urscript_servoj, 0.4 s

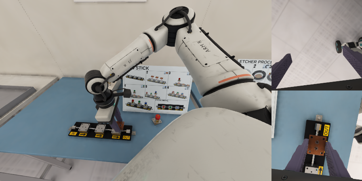R joints 116 29 -121 116 -72 72 31, 357 -140 951, -10 -10 -99, -70 71 0, 41. L joints 11 129 -2 91 129 -98 0, 329 500 1210, 0 0 -100, 0 -100 0, 128. Torso joints 394. Base. Head -41 41. Camera 133 -56 1371, 56 -50 -66, -66 -75 0
servoj([2.0219, 0.5063, -2.1198, 2.0283, -1.2526, 1.2502, 0.5496]) # right
rq_move(173) # right
servoj([0.1857, 2.2466, -0.0340, 1.5902, 2.2460, -1.7174, -0.0063]) # left
rq_move(0) # left
set_torso([0.394])
set_base([0.000, 0.000, 0.0000])
set_head([-0.7212, 0.7217])

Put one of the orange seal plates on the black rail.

servoj([1.9556, 0.4395, -2.1610, 1.9598, -1.2958, 1.1853, 0.5602]) # right
rq_move(183) # right
servoj([0.1856, 2.2472, -0.0335, 1.5893, 2.2466, -1.7183, -0.0067]) # left
set_head([-0.7196, 0.7210])
